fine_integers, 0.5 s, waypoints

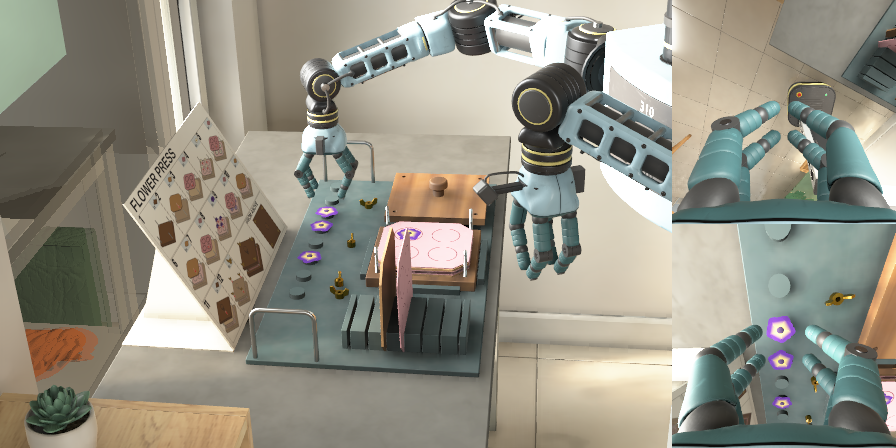R 472 -527 74, -1 1 -100, -91 42 1, 44, tips 19 -30 131, 19 30 131, -19 30 132, -19 -30 131. L 392 260 316, 0 0 -100, 0 -100 0, 8, tips 19 12 131, 19 -12 131, -19 -12 131, -19 12 131. Base. Camera 931 1372 1028, -21 -86 -47, -96 27 -5
47192,-52724,7384,16868,-26493,-137,4400,1898,-3000,13147,1857,3020,13133,-1857,2970,13150,-1857,-2992,13130,39181,25955,31612,-31404,-10,14,757,1856,1177,13109,1857,-1200,13112,-1857,-1153,13070,-1857,1200,13094,0,0,0

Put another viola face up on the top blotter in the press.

47719,-52973,2799,16869,-26521,10,4422,1898,-3015,13149,1857,3050,13137,-1857,3000,13154,-1857,-3053,13133,39148,25973,31623,-31403,-12,23,757,1856,1171,13111,1857,-1236,13124,-1857,-1163,13124,-1857,1160,13119,4,2,3
